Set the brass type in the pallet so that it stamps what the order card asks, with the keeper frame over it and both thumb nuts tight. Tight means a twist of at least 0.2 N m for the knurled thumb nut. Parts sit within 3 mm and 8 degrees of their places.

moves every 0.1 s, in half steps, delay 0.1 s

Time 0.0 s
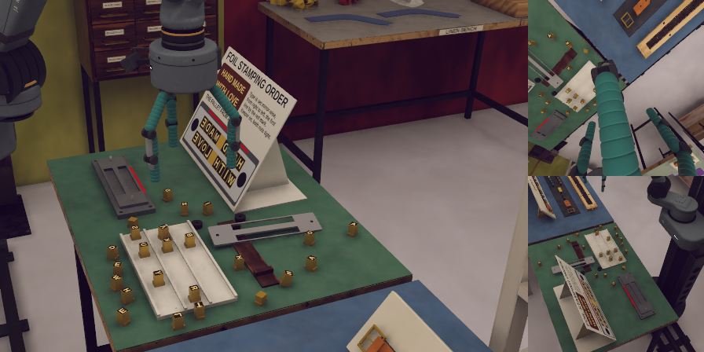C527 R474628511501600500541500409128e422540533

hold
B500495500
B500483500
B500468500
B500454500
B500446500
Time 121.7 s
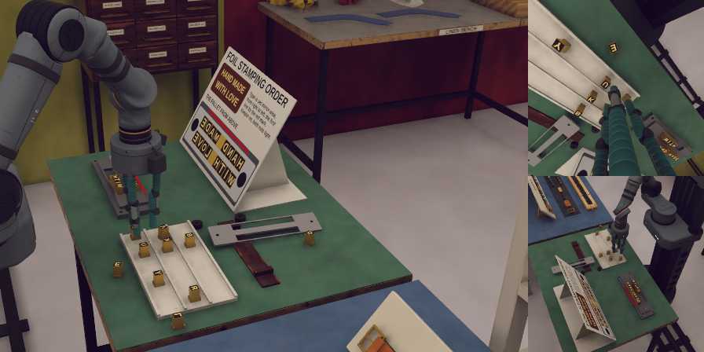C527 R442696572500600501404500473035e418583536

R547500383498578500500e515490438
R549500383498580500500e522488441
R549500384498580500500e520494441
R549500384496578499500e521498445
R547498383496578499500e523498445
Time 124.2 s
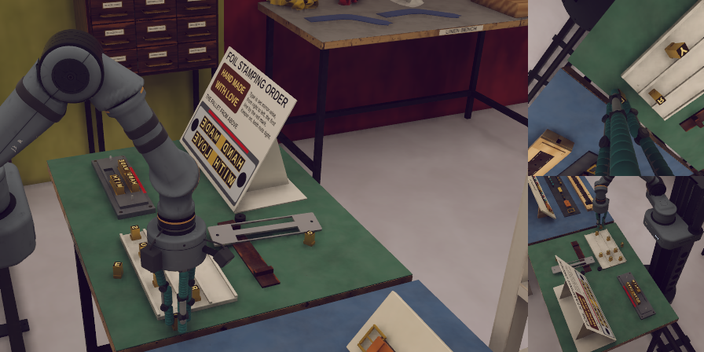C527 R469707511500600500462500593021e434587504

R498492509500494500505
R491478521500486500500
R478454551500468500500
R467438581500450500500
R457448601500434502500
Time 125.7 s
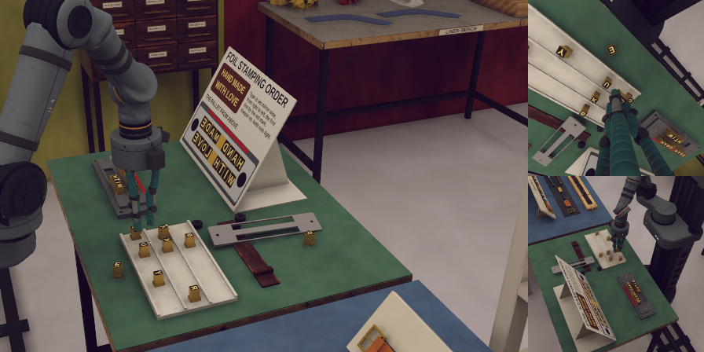C527 R440694577500600499406500465020e421579541

R451500617502424501500
R451500617502424501500
R451502617502422501500
R451502617502422500500
R451500617502424500500e482530583
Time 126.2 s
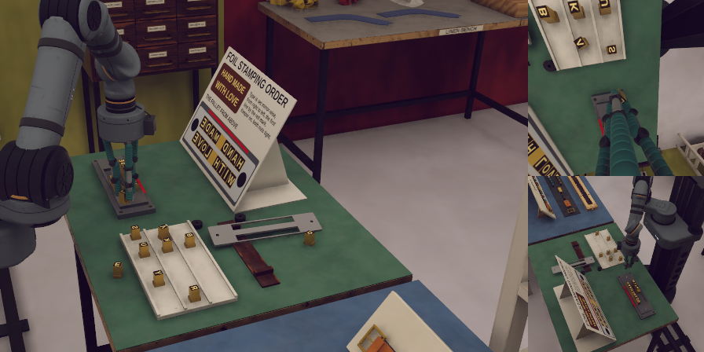C527 R426694609500600499453499412020e419584565

R449500618502424500500e478536584
R451500616502424501500
R457500606502430501500
R463502592502440501500
R474504562502460500500
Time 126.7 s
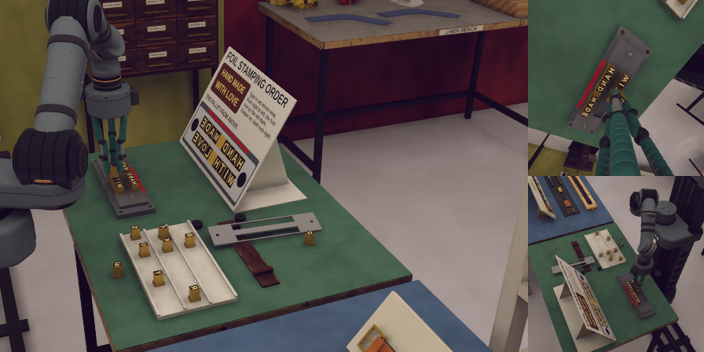C527 R413694639500600499521499402020e413593589

R487506530502478500500
R496504509
R500500502
hold
hold
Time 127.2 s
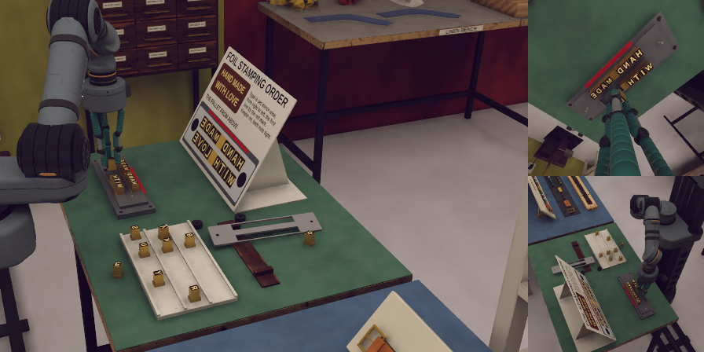C527 R409695648500600500541500409020e411596596

hold
hold
R500502500500498500500
R500506498
R501514498
R501520498
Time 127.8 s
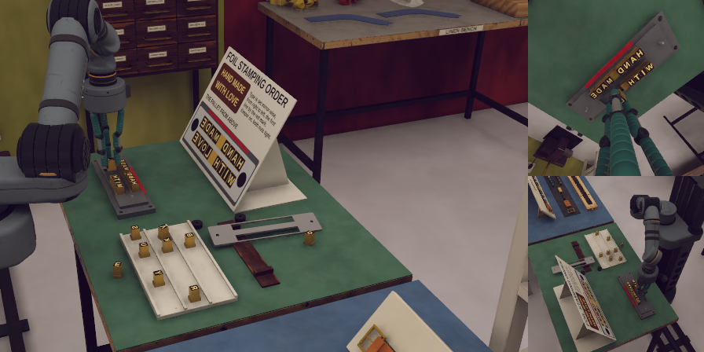C527 R409696648500600500541500409020e411596596

R501524498
R501524498
R500518498
R500514498
R500512498
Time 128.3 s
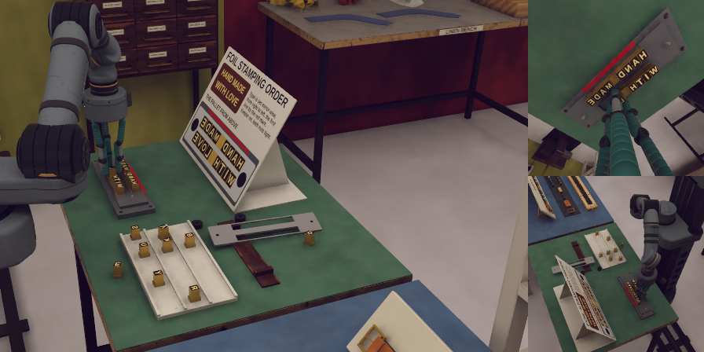C527 R409702648500600500541500409020e411599597

R501510498
hold
hold
R500502498498500500514
R500502498498500500505
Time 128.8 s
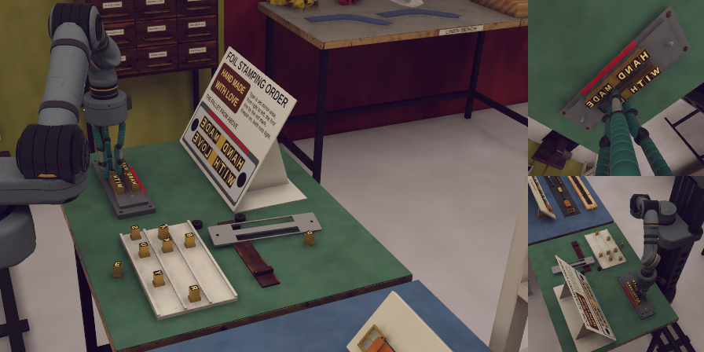C527 R410703647500600500541500409020e411600597

R500502500500500500500
hold
R500494500
R500482500
R501470498
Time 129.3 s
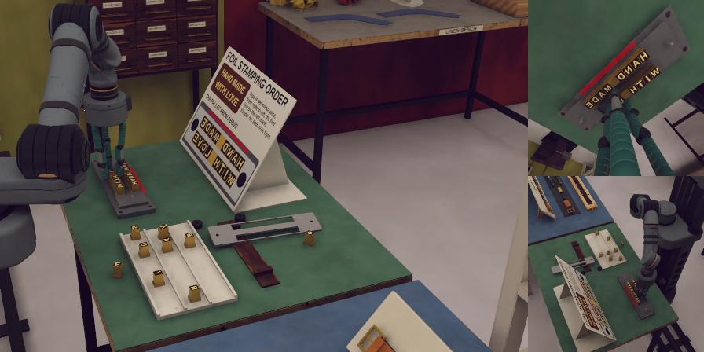C527 R410703647500600500541500409026e411600597

R505462497500502500500
R521468484500506500500
R547484465500512500500
R573496445500518498510
R594500431500524498500
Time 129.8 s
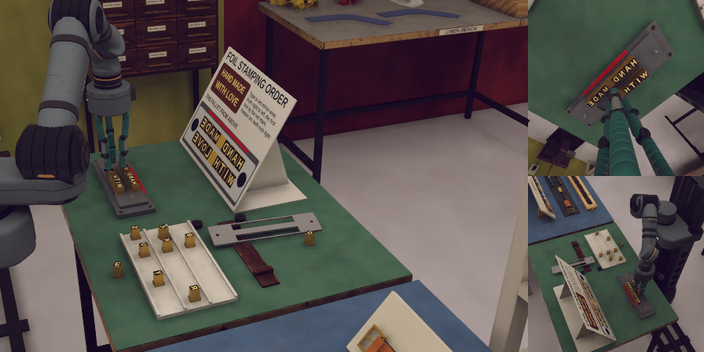C527 R414696643500600500537500407025e414595592

R605500426500528498500
R608500428500528500500
R608500429500528500500
R610500431501528498500e553504448
R613500434501528498500
